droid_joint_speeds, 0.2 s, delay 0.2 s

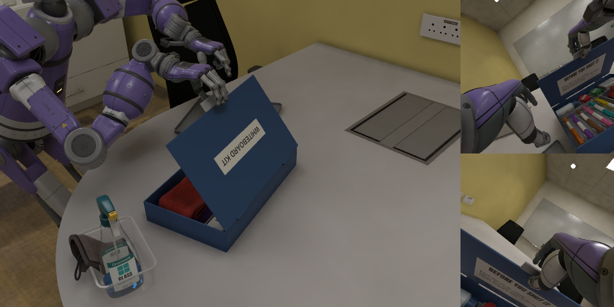R joints 76 17 -50 120 -17 -99 55, 585 -63 285, 59 -12 -80, 78 -17 60, 27, tips 15 26 125, 21 67 126, 4 67 125, -12 68 122. L joints 57 79 -41 136 22 -38 66, 494 197 226, 44 -25 -86, -84 22 -50, 42, tips 15 -8 124, 15 -86 126, 6 -44 75, -10 -40 66. Torso joints 400. Base. Camera 983 -1062 847, -29 78 -56, 95 32 -4

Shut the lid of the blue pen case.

[-0.24, 0.10, -0.33, 0.17, -0.50, 0.05, 0.26, 0.73, 0.000, 0.002, -0.005, 0.000, 0.000, 0.000, 0.000, 0.000, 0.000, 0.000, 0.000, 0.000, 0.00, 0.00, 0.00, 0.00, 0.00, 0.00, 0.00, 0.57, 0.000, 0.000, 0.000, 0.000, 0.000, 0.000, 0.000, 0.000, 0.000, 0.000, 0.000, 0.000, 0.000, 0.000, 0.000, 0.00]
